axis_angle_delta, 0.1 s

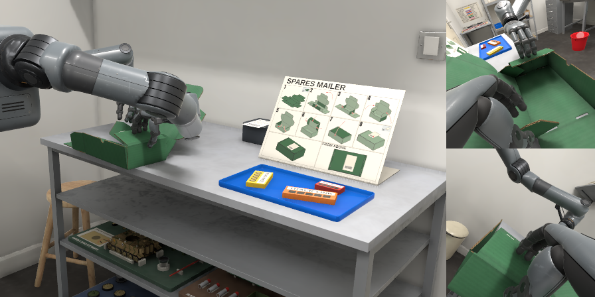R 492 -105 893, 4 46 -89, 7 89 46, 56, tips 17 11 123, 27 83 125, 6 83 125, -16 83 121. L 605 118 903, -34 2 -94, 5 100 1, 33, tips 17 -22 123, 26 -72 125, 6 -71 125, -15 -72 121. Base. Camera -569 -1278 1307, 75 60 -28, 63 -78 2

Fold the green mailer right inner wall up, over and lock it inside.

right position: 0.0 0.0 -0.1; rotation: -0.85 0.39 0.36 0.1; gripper: 5.5; thumb: 0.0 0.0 0.0; index: 0.0 0.1 0.0; middle: 0.0 0.0 0.0; ring: 0.0 0.0 0.0
left position: -0.6 0.2 -2.4; rotation: -0.63 -0.35 -0.69 0.3; gripper: 2.7; thumb: 0.0 -0.4 0.0; index: 0.0 0.4 0.0; middle: 0.0 0.5 0.0; ring: 0.0 0.5 0.0
base: 0.0 0.0 0.0
